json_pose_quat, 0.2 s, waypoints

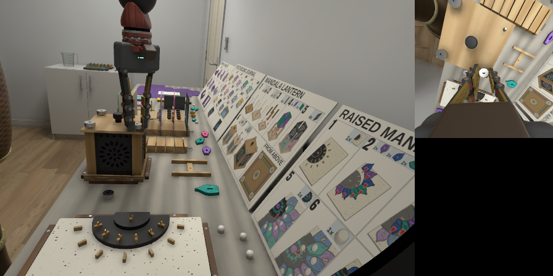R 577 88 162, 0 0 -100, 68 73 0, 22. Base. Camera 868 -489 359, -18 92 -34, 97 22 9
{"arm": {"position": [0.577, 0.088, 0.162], "rotation": [0.000, 0.368, 0.930, -0.001], "gripper": 0.022}, "base": [0.000, 0.000, 0.000]}

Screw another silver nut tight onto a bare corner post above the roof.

{"arm": {"position": [0.578, 0.088, 0.162], "rotation": [0.000, 0.384, 0.923, -0.002], "gripper": 0.014}}
